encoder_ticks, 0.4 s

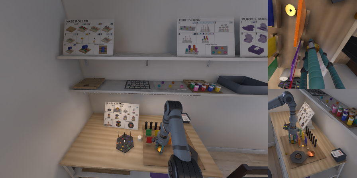R joints 11 -7 58 119 0 5 26, 521 -48 30, -1 0 -100, -53 -85 0, 50. Torso joints 856. Base. Camera 31 173 918, 88 5 -47, 5 -100 0
2171,1965,2708,3397,2053,2103,2341,50,856,0,0,2048

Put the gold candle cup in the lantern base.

2171,1966,2680,3412,2046,2118,2341,42,856,0,0,2048
